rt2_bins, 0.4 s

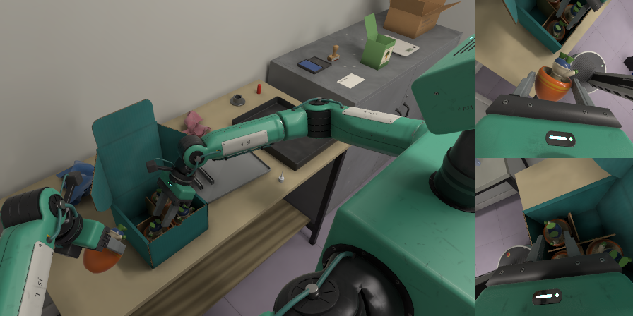R 593 185 123, -2 56 -83, 99 -11 -10, 40. L 522 368 249, 8 -39 -92, -85 -51 15, 76. Base. Camera 31 467 906, 52 -52 -68, -68 -74 4

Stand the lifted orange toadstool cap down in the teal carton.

0 109 114 184 139 120 134 154 115 97 139 92 137 87 98 128 128 128
